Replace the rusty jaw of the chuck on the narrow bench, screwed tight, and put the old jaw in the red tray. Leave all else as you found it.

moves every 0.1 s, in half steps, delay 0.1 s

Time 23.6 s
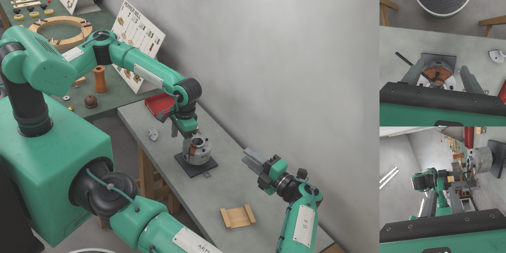C542 R555694436433499574500600500025e549674314 L508716467493600496454500589075e437660525

L550496530496500505500
L532496531499500502500
L513498522
L503498512
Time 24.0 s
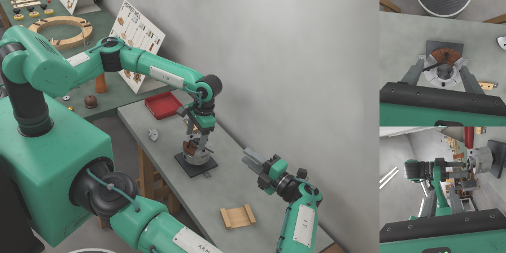C542 R555694436433500574500600500025e549674314 L519715472487599493455501589075e443662519

hold
hold
L497498498500500500460
L496498499500500500460
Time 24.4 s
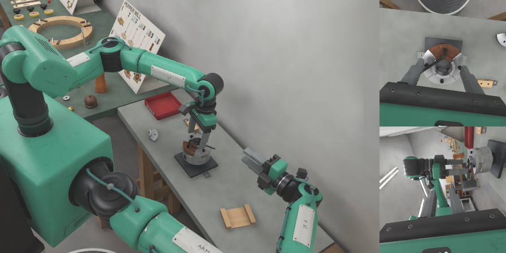C542 R554694436433500574500600500025e549674314 L520715473488599493455500589075e443662519

L497498500500500500460
L497498500501500498460
L497498500501500498469
hold
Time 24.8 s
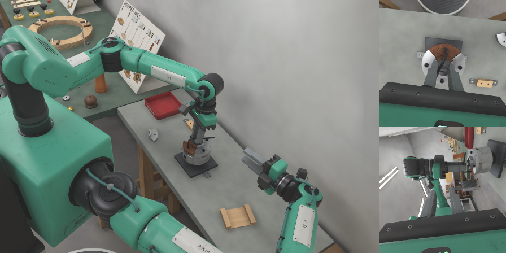C542 R555694436433499574500600500025e549674314 L520715473488599493455500589010e443662519

hold
hold
L495498504501486498500
L491498506504468498500
L488496509506450495500
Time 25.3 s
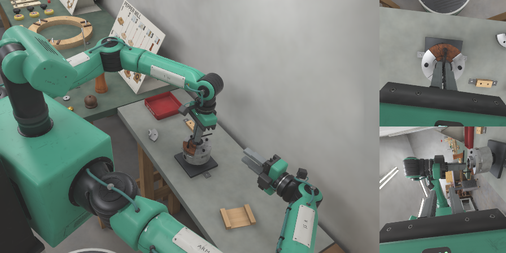C542 R555694436433499574500600500025e549674314 L520715474488599493452500587004e443661519

L484496511509438494500e482480514
L480496510510430493500
L480496507510428493500
L478496506509426494500
